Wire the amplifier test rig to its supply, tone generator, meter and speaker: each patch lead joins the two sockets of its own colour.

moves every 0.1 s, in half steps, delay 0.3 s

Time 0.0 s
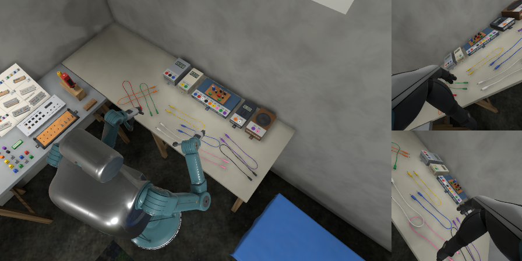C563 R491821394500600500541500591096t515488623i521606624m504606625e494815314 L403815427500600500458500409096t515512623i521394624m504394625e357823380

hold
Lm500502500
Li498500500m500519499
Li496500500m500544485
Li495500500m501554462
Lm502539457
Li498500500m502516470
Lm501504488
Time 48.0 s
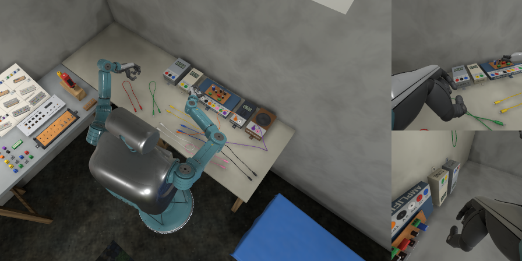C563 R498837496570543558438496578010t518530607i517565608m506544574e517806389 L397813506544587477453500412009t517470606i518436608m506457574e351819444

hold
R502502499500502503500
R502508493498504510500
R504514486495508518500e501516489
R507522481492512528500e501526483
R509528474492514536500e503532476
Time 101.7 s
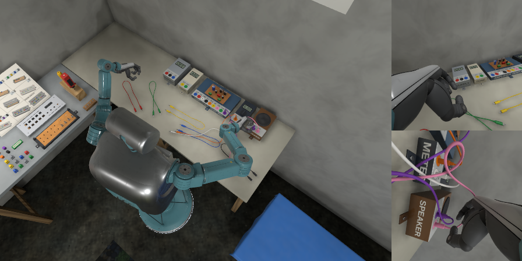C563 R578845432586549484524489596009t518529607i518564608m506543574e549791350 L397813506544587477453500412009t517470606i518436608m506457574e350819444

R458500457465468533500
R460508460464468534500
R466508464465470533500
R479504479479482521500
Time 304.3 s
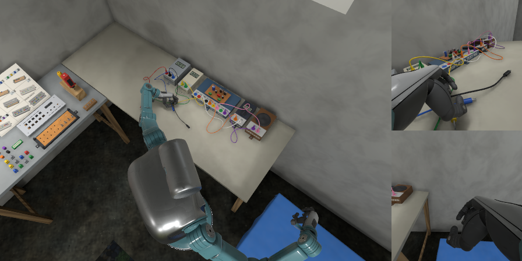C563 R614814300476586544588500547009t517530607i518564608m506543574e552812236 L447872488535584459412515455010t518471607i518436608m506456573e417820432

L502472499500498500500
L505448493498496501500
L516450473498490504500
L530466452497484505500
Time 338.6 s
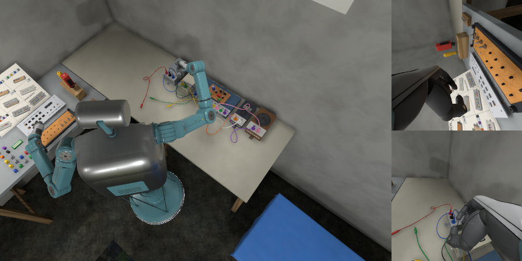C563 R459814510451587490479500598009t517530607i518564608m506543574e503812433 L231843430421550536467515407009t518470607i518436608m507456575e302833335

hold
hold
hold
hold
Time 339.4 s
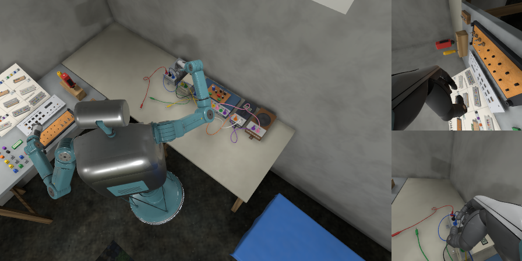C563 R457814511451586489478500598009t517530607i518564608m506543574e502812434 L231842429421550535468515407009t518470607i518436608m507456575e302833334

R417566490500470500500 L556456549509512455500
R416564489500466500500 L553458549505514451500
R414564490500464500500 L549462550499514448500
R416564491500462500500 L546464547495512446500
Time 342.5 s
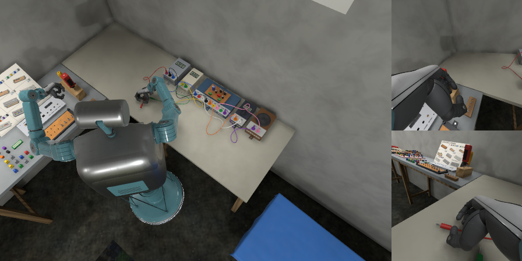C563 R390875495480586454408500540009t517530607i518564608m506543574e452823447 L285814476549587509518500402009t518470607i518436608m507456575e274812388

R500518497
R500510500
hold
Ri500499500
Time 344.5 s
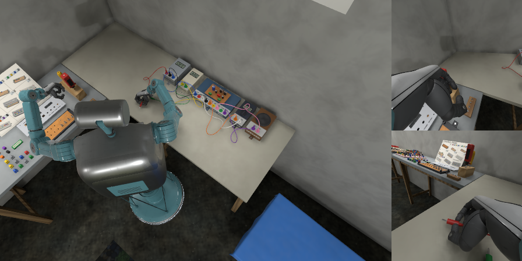C563 R390873492480587454408500540001t518535605i518559607m506544567e455826444 L286814476549587509518500402009t518470607i518436608m507456575e274812388

hold
Rt500501500
R502502509
R503506519t500499500i500501500m500500499
R505506524t500498500
R506504522t500497500i500502500
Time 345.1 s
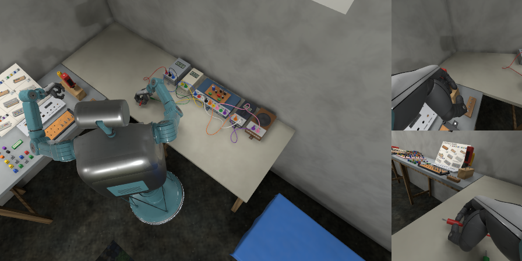C563 R390872492480587454408500540001t518535605i518559607m506544568e455826444 L286814476549587509518500402009t518470607i518436608m507456575e274812388

R503502513t500496500i499504500m500500502
R501502504t500497501m500500505
Ri499503501m500500505
Rm500500502
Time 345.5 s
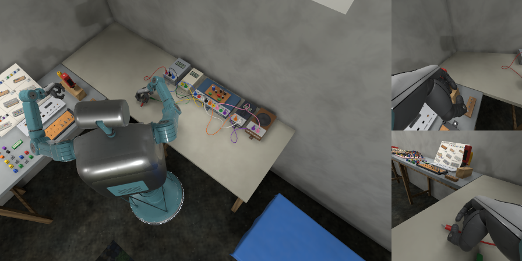C563 R391873497480586454408500540004t518533605i519560607m506544567e452822448 L286814476549587509518500402009t518470607i518436608m507456575e274812388

Rm500500502
Rm500500502
R500502500m500500502
R500512497502506499500
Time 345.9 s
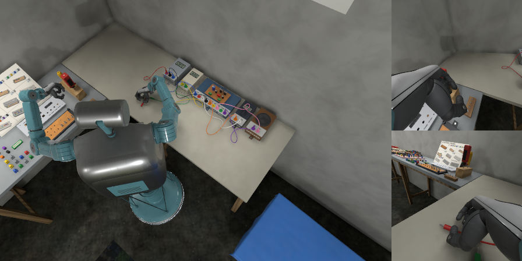C563 R391873497480586454408500540008t518530606i518564608m506543572e452822448 L286814476549587509518500402009t518470607i518436608m507456575e274812388

R501522492502514499500
R501528489500516500500
R501528492500512500500
R499526496500506500500 L500500500
R499520498
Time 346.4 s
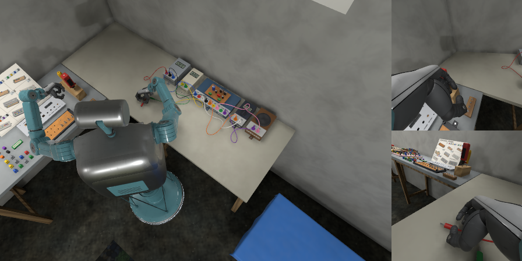C563 R391876497478587456410500544008t518530606i518564608m506543574e453824446 L285814476549587509518500402009t518470607i518436608m507456575e274812388

R500510500
hold
Rt499499500
hold
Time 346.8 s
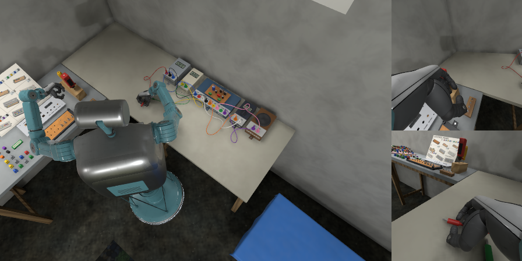C563 R391880495476587457413500549008t518530606i518564608m506543574e454827443 L286814476549587509518500402009t518470607i518436608m507456575e274812388

hold
Rt499502501i500499501
Rt499504501i500496501
hold
R502508499t500504500i501495500
Ri501495500
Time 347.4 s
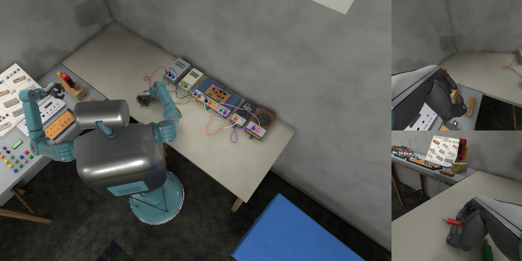C563 R391880496475587457413500549007t518531607i518563608m506543574e454827443 L286814476549587509518500402009t518470607i518436608m507456575e274812388

Ri500495500
Rt499498500i500499500
Rt499500499i500498499m500500499
Rt500502498i501498498m500500497
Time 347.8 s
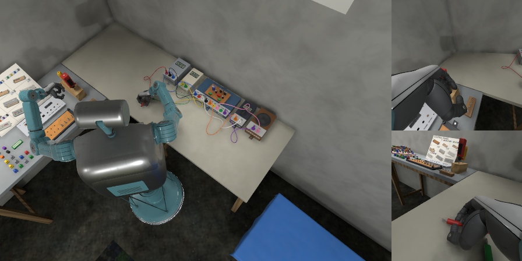C563 R391880496475587457413500549002t519534607i519558608m506543574e454827443 L286814476549587509518500402009t518470607i518436608m507456575e274812388

R502502499t499503499i500497499
R502498499m500500497
R502492499m500500497
R500488500t500502499m500500497
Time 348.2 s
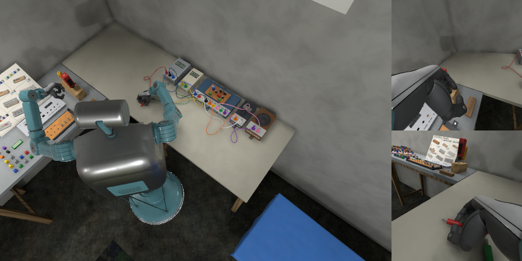C563 R391881496476587457413500549001t518534606i519557607m506543571e454827443 L286814476549587509518500402009t518470607i518436608m507456575e274812388

R500480500i500498499m500500497
R500474500m500501499
R500470500
R500468500
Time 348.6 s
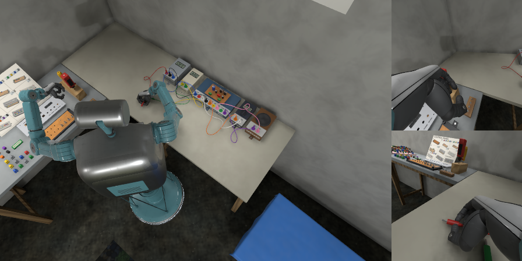C563 R391878495476587457413500549001t518534606i518557608m506543568e455827443 L286814476549587509518500402009t518470607i518436608m507456575e274812388

R500476500
hold
hold
hold
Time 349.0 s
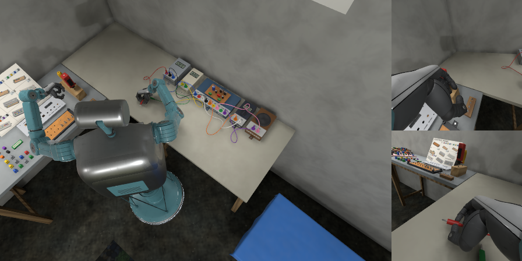C563 R391872495476587457413500549001t518534606i518557608m506544567e456827443 L286814476549587509518500402009t518470607i518436608m507456575e274812388

R514474501502504496500i501497499m500500501
R531448502505510488500t501504498i501495498m500500499
R561444503510516478500t501507497i501492496m500500498
R585454503513520473500t501509496i501491495m500500497
R598462500515524468500t501511495i502491495m500500497
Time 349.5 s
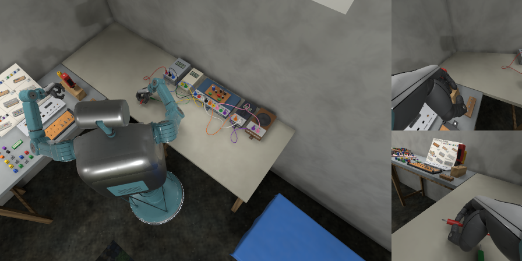C563 R393868496477588458414502551001t518534606i519557608m506544568e461827443 L285814476549587509518500402009t518470607i518436608m507456575e274812388

R598470497515526466500t501512494i502490494m500501498
R593474491518528463500t501513493i502488493m500501498
R590476485520528462500t501515492i503487492
R586478480518530460500
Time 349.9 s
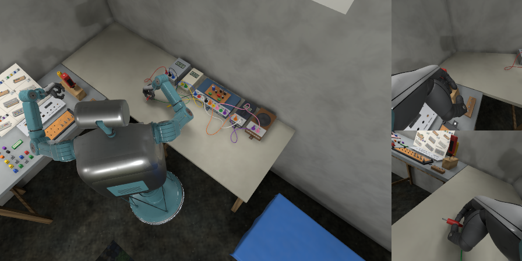C563 R411859496490595470425513565000t518535606i519556607m506544564e477826439 L286814476549587509518500402009t518470607i518436608m507456575e274812388

R585480479518530460500t502516491i502485491
R582480476518530460500i503486491
R580480473518530457500
R578482471518532457500
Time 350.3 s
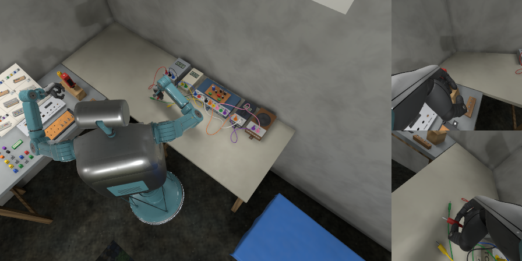C563 R428855494509598482442520579000t518535606i519556607m506545563e486824435 L286814476549587509518500402009t518470607i518436608m507456575e274812388

R580482473520532459500
R582482479520530459500
R583482486517530459500
R584482499517530459500
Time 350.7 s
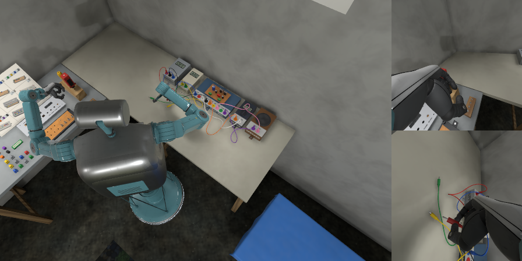C563 R449850488538592491472521594000t519536606i519556608m506545563e496821431 L286814476549587509518500402009t518470607i518436608m507456575e274812388

R583480513518530460500e523456517
R577482528517528461500e530416543
R577482539517528464500t501514492e523396557
R579486553517528464500t501515491e505426546
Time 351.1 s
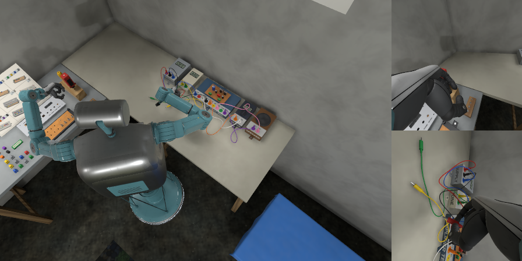C563 R465846486559580492495513599000t519536606i519556608m506545563e499819430 L286814476549587509518500402009t518470607i518436608m507456575e274812388

R579490563515526466500e488470529
R574506573515522468500e474500522
R570524577513520473500e464514523
R547552557508512482500e462526517
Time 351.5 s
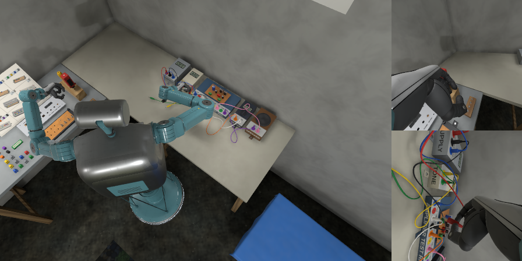C563 R482842493577563487518498598000t519535606i519556608m506545563e503802439 L286814476549587509518500402009t518470607i518436608m507456575e274812388

R518576527503504492500e467534508
R502580506
R497566500
R497540500t501515492
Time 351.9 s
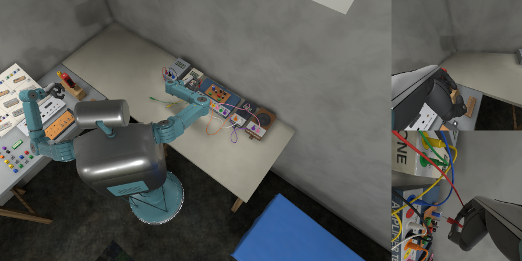C563 R497848508585548479531485594000t519536606i519556608m506545563e495805444 L286814477549587509518500402009t518470607i518436608m507456575e274812388

R499518498t500510494i502489494
Rt500507496i501492496m500500499
hold
hold
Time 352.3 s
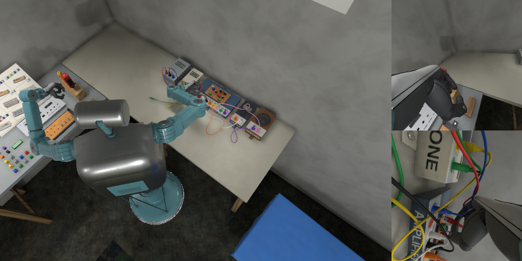C563 R497859508586548480531484594000t519536606i519556608m506545563e492809444 L286814476549587509518500402009t518470607i518436608m507456575e274812388

R500508494490496495500
R499516490485494492500
R495514486489496494500
R491506484
